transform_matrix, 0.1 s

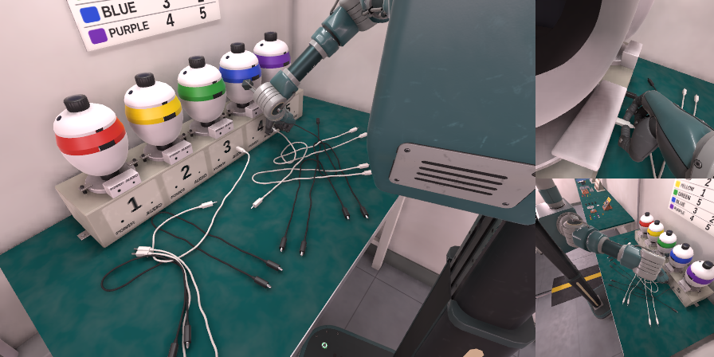R 459 -458 33, 36 -11 -93, -30 -95 0, 0, tips 15 36 105, 18 57 109, 6 45 63, -10 44 56, -22 42 51. Base. Camera 92 348 538, 34 -70 -62, -91 -41 -3
matrix: 0.885 -0.297 0.358 0.459 -0.277 -0.955 -0.107 -0.458 0.374 -0.004 -0.928 0.033; gripper: 0.000; thumb: 0.015 0.036 0.105; index: 0.018 0.057 0.109; middle: 0.006 0.045 0.063; ring: -0.010 0.044 0.056; little: -0.022 0.042 0.051
base: 0.000 0.000 0.000

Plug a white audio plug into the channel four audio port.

matrix: 0.886 -0.293 0.358 0.460 -0.274 -0.956 -0.104 -0.456 0.373 -0.006 -0.928 0.033; gripper: 0.002; thumb: 0.015 0.034 0.105; middle: 0.006 0.045 0.062; ring: -0.010 0.044 0.055; little: -0.022 0.042 0.050
